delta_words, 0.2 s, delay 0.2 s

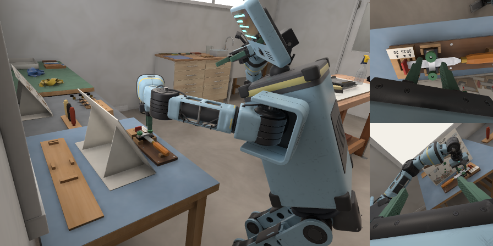R 191 149 1086, -80 37 -47, -35 34 87, 110. L -144 473 1060, 0 100 0, 30 0 -95, 39. Base. Camera 567, 3 39 92, 100 -7 0

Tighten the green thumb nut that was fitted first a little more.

R right 0 L left 16 up 1 near 11 ccw 41 B500500500
